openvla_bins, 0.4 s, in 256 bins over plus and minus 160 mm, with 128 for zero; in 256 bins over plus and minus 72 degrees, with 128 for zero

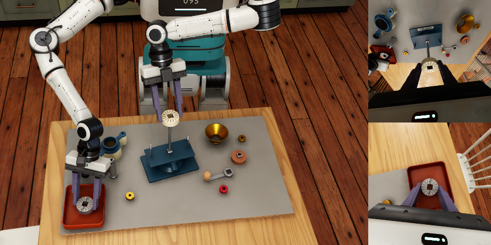R -313 255 1387, -14 91 40, -97 -21 14, 54. L -44 -23 1342, 12 90 41, 94 -24 25, 54. Base. Camera 1254, 3 -66 -75

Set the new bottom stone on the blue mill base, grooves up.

127 129 129 128 128 128 88 127 128 128 128 128 128 88 128 128 128
